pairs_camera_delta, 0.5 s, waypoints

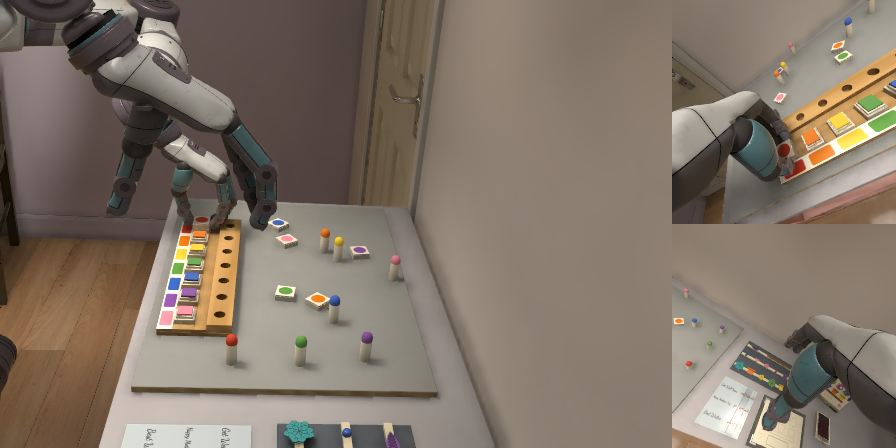R -151 -21 774, -8 89 44, 99 4 10, 119, tips 21 -14 152, 30 130 154, 6 130 155. L -267 -13 1503, -8 89 45, -99 -4 -10, 30, tips 20 -31 153, 32 -81 154, 8 -81 154. Base. Camera 722, 8 -89 -44

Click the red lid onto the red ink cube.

R: position x=+0 y=+0 z=+0 thumb thumb_x=+0 thumb_y=+0 thumb_z=+0 | L: position x=+4 y=-12 z=-9 rotation rx=+0.1 ry=-0.7 rz=-0.3 grip=+14 thumb thumb_x=+1 thumb_y=+5 thumb_z=+0 index index_x=+1 index_y=-8 index_z=+0 middle middle_x=+1 middle_y=-9 middle_z=+0 | base forward=+0 left=+0 turn_left=+0.0
